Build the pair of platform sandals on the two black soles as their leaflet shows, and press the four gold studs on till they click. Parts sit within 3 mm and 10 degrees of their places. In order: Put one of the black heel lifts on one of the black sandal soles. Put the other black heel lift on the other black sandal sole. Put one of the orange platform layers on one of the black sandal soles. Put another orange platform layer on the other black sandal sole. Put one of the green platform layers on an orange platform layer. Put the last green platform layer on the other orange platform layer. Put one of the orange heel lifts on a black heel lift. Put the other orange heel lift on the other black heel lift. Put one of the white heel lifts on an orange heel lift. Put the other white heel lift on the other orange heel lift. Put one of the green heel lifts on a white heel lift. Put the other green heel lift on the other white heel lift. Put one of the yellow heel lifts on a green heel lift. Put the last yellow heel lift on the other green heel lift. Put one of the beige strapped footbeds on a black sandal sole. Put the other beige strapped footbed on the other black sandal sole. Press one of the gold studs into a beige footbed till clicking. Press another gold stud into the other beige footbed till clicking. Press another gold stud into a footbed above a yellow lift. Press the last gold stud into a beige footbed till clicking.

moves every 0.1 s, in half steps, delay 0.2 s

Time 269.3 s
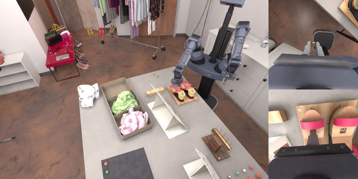C545 R591790537500600500596500530000e630680583 L694757511500600500428500569018e719651568

R502522501
hold
hold
R501490502 L480502501500504500500
R501458502 L455504502500510500500
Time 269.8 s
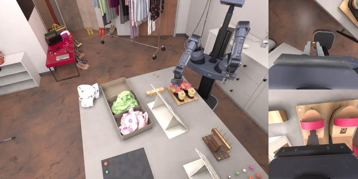C545 R591790537499600500596501530000e630681583 L694757512500600500428500569018e718651568

R501412502 L421508505500518500500
R498390509500496500500 L394510509500524500500
R480406533500470500500 L378514511499526502500
R457438562500442500540 L370516511499528502500e415534494
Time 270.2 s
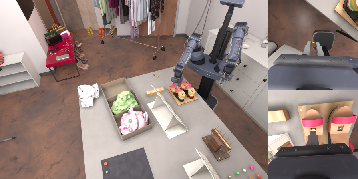C545 R591785537500600500596500530000e632677586 L687758511500600500431500573018e712652567

R443468580500426500540 L366518510501528502500e413540495
R442490584500420500540 L368518510501528502500e418546489
R441508587500416500540 L369518507501528502500e424550488
R442520584500416500533 L375520508501528502500e428554487
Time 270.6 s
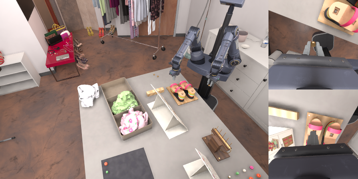C545 R585768546499600500584501555000e628668599 L661762513501600500447501585018e695659567

R441532587502416499500 L394534507501524502500
R441542585502418499500 L422546505499516502500
R442546584500418500500 L459544501499508502500
R444548584500416500500 L487534499
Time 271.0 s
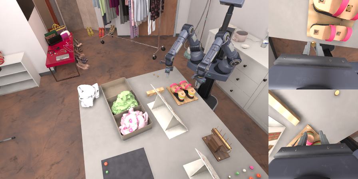C545 R573770564500600499538501593042e618668611 L634766515501600501465500594018e680670564

R444546584501418502500 L502518499
R442548583501418502500
R447544577500424500500
R457536564500436500500
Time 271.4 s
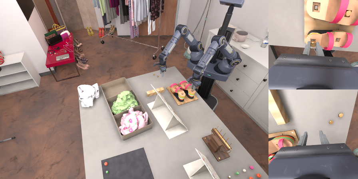C545 R559782584500600500471500596042e606672621 L626775516500600500470500595018e675675562

R471524545500454500500
R483514528501472502500
R493506512501486502500
hold
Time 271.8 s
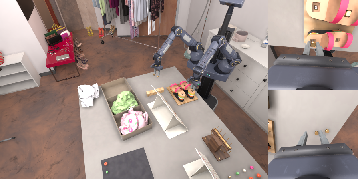C545 R549790597501600500432501573042e598678629 L626775516500600500470500595018e675675562

hold
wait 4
R504498501 L504498499
hold
R504496499
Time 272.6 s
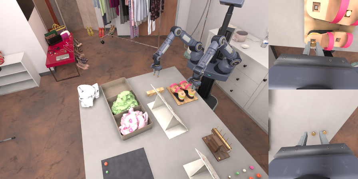C545 R548791599500600500427500569042e597679630 L626775516500600500470500595018e675675562

hold
hold
hold
hold
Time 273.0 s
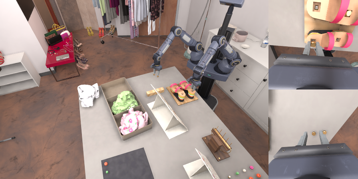C545 R548791599500600500427500569042e598679630 L627775516500600500470500595018e675675562

hold
L502510499
L502520499
L502522499
L504516501
L504512501
L502508499500500500510
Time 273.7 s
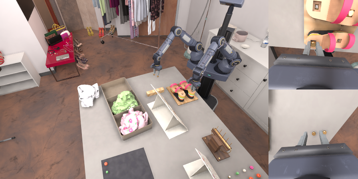C545 R548791599500600500427500569042e598679630 L626778515500600500470500595018e673677562

L502504499500500500508
hold
hold
hold
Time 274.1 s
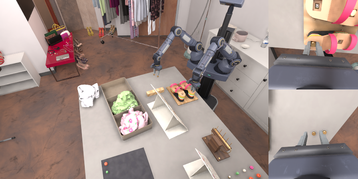C545 R548791599500600500427500569042e598679630 L626780515500600500470500595018e673678561

hold
hold
L502494501
L502488501
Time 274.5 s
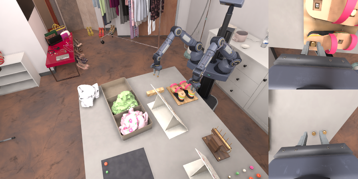C545 R548791599500600500427500569042e598679630 L627781515500600500470500595026e673677561

L504484499
L504486499
hold
hold
